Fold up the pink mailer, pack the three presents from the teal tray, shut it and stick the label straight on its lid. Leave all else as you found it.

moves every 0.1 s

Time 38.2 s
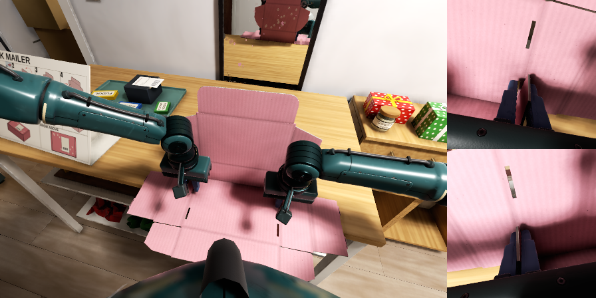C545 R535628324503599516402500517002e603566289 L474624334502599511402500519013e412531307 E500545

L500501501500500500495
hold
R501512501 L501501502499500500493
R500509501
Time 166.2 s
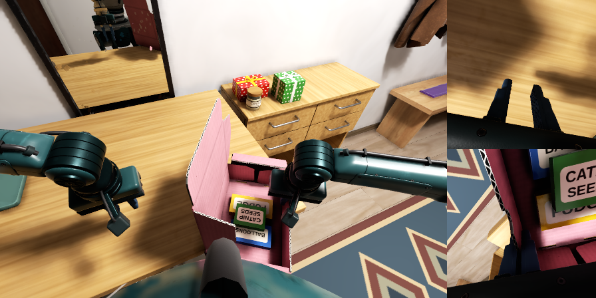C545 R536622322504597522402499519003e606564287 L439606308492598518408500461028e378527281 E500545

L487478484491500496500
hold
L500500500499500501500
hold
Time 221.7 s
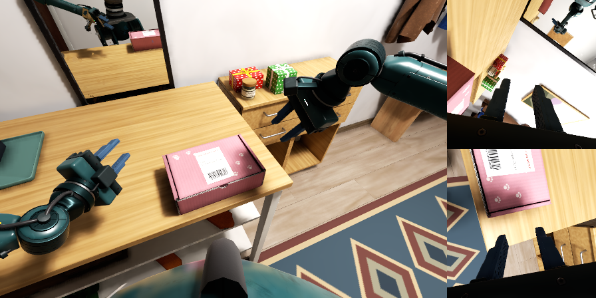C545 R531585350461588526465460585039e609547288 L433590340516513598467407518032e365547258 E500545

hold
hold
hold
hold
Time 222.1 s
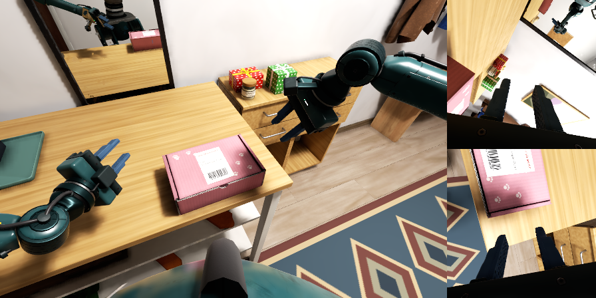C545 R531585350461588526465460585039e609547288 L433590340516513598467407518032e365547258 E500545

done
